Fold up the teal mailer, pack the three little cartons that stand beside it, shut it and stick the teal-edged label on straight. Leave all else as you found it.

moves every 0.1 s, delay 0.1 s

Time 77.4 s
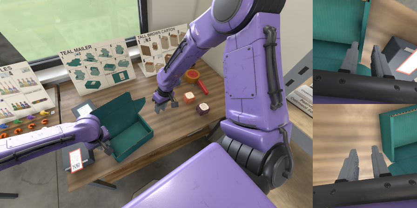C555 R505650351486598489423482439028e541523325 L439659307495600507421500438028e388568251 E468554

B500500543
B500500537
B500500519
R502500500 L502499500
hold
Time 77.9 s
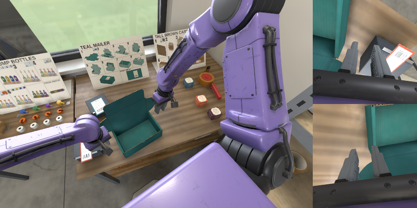C554 R505650351486599490423483439028e541523326 L440659307495600507421501438028e389568251 E468554

hold
hold
hold
hold
hold
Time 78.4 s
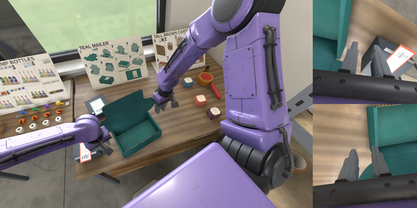C554 R505650351486598489423483439028e541523326 L440659307495600507421500438028e389567251 E468554

R501500500
hold
hold
hold
R522502511498504497540 L493488484501503492500
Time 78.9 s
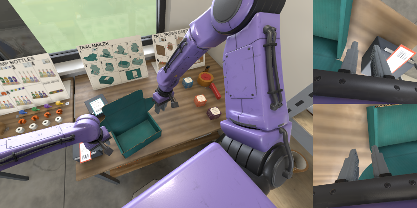C555 R505650351486598489423482439028e540523326 L439659307495600507421500438028e388567251 E468554

R546504524496507494540 L487476470502506486500
R567505534494510492540 L484471464503507483500
R574505537493511491530 L487476468503507485500
R576505538492512490500 L493485480
R577506539492512490500 L497493490
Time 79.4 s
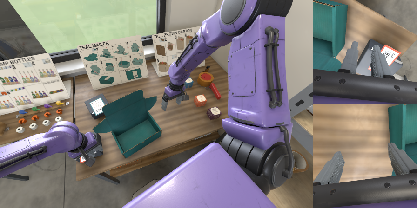C554 R524652361492598485416485448088e546526329 L435651298512599510419515444028e379566234 E468554

R577507540492512490500 Le497505492
R578507540493512490500 L500500500
R577506538493512489500
R576506537493512489500
R571517535493512489500
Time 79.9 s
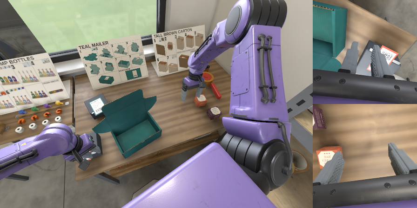C555 R553653376502597475407492464088e554535335 L435650296514599510418517445028e377567229 E468554

R564529532493512490500
R546537523
R527536513497505495500
R511525505
hold
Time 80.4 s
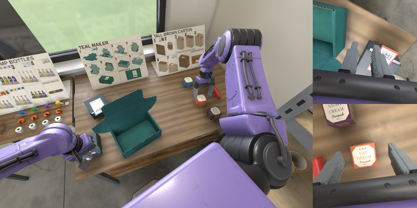C555 R573664386508594466403499476088e558554343 L434650295514599509418517445028e377567228 E468554

hold
R499501500501500500500
hold
hold
R500511500
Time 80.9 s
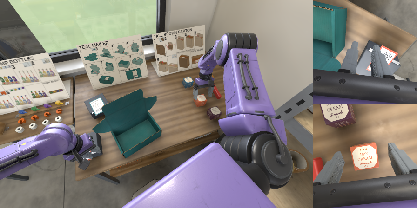C555 R573666386509594467403500476088e558557344 L435650296514599509418517445028e377567229 E468554

R500521500
R501532500
R501535500
R501531501
R500523500501500500460
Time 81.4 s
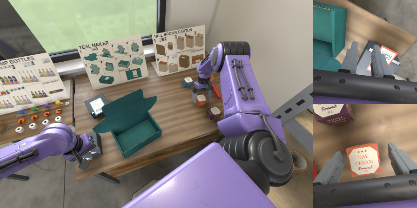C555 R573676386509594466403500476088e558564345 L435650296514599509418517445028e377567229 E468554

R500513500501500500460
R500506499501500500460
R500504500500500500490
R500504500500500500490
R500504500500500500490
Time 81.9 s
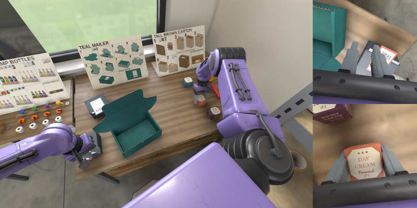C554 R573679387509594467403500476060e558569346 L435650296514599510418517445028e377567229 E468554

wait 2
R500499500
R500475500
R498447499
R490424493500505500500
R478418483500510500500
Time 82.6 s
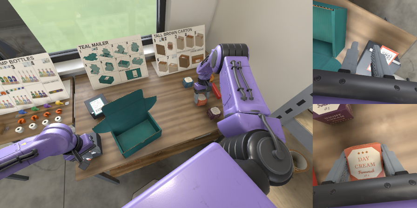C555 R573674386509594467403500476060e558563344 L434650295514599509418517445028e377567228 E468554

R460436468499517500500
R443458457499523500500
R431480448498527500500
R425491444499528500500
R422496442499529501500
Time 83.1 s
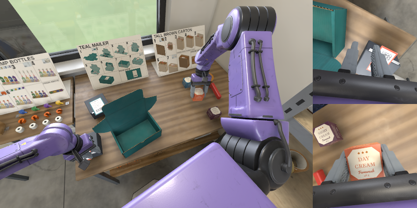C554 R558652376502594467400501497060e553538337 L435650296514599509418517445028e377567229 E468554

R421498441499529501500
R420498441499529501500
R420499442499529500500
R418499446500529500500
R416499450500529500500
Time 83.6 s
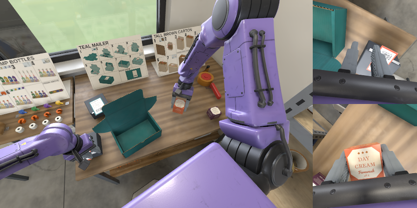C555 R525651351487594469407500538060e539526328 L435650296514599509418517445028e377567229 E468554

R414499454500529501500
R413499457500529501500
R412501459499529501500
R415503461499528501500
R428507467499524501500
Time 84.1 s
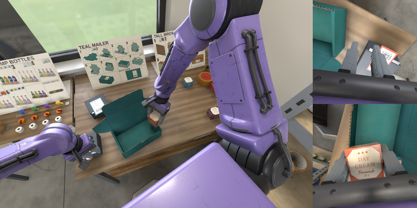C555 R495652336478594475426500567060e528523321 L435650296514599509418517445028e377567229 E468554

R446509474500518501500
R468508485500512501500
hold
R495501497
hold
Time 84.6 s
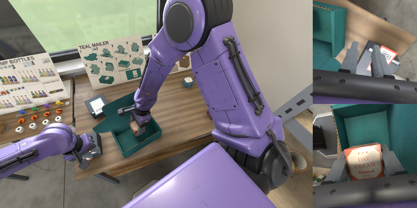C554 R475655326472594481444500583060e518526318 L435650296514599509418517445028e378567229 E468554

hold
hold
R499518500
R500537500
R500554500
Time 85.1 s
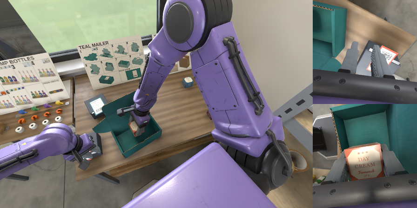C554 R474656326472594481444500583060e517529321 L435650296514599510418517445028e377567229 E468554

R501558501
R501550501
R501538500
R501525500
R500516499
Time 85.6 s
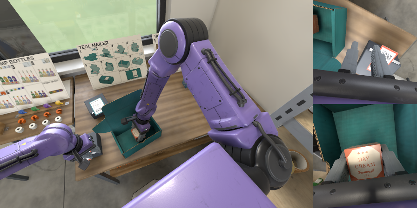C555 R474675326472594480444500583060e516544330 L435650296514599509418517445028e377567229 E468554

R500510500
R500506500500500500510
hold
hold
hold
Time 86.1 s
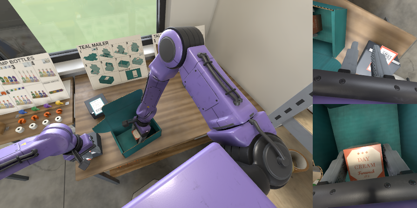C554 R474679326472594481444500583070e516548332 L435650296514599509418517445028e377567229 E468554

hold
hold
R500496500
R500478500
R501457500500499500500
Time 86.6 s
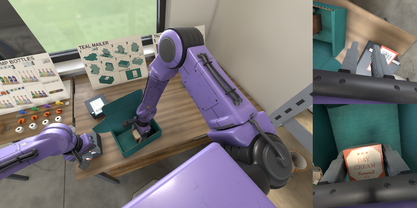C554 R474679326472594481444500583070e516548332 L435650296514599509418517445028e377567229 E468554

R510437503502495500500
R524431506503490499500
R546444514505484498500
R566463520506479497518e528460483
R581482526506475497500
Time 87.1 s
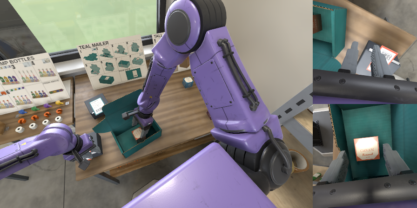C554 R480659328473595482438498578070e520529323 L435650296514599509418517445028e378567229 E468554

R588493528506473496500
R591498528507473496500
R592500528507473496500
R592501528508473496500
R593501528507472496500
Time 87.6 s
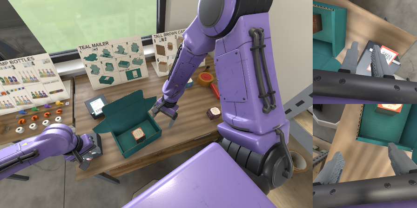C555 R512655338483597483415494553088e535522323 L435650296514599509418517445028e377567229 E468554

R593501529507472496500
R593501530507472496500
R593501530508472496500
R593501529508472496500
R593501529508473496500
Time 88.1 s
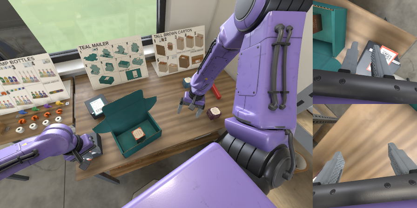C555 R546655350491599488402494518088e553522326 L435650296514599509418517445028e377567229 E468554

R592503529508473496500
R588514528508473496500
R580526525507474496500
R559535518506480496500
R536536511
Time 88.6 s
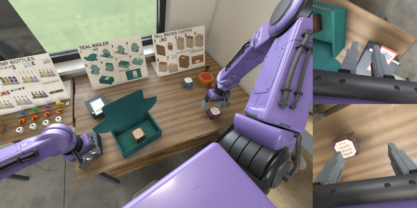C554 R580658362497600497402497482088e573528326 L435650296514599510418517445028e377567229 E468554

R517526505502494498500
hold
hold
R501501499
hold
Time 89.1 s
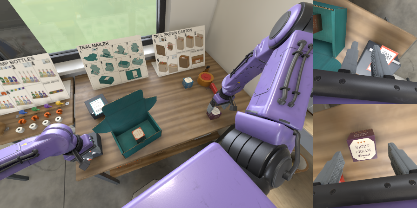C555 R589667364500600500404500471088e580537329 L435650296514599509418517445028e377567229 E468554

hold
R501511500
R500522500
R501532500
R501535500
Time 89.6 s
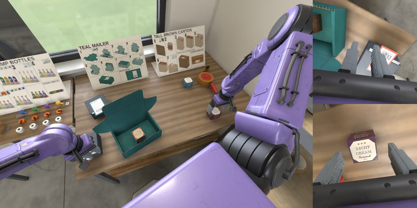C554 R589670364500600500404500471088e580538331 L435650296514599509418517445028e377567229 E468554

R501530500
R500522499500500500460
R500513499501499500460
R500506499501499500460
R500503499501500500460
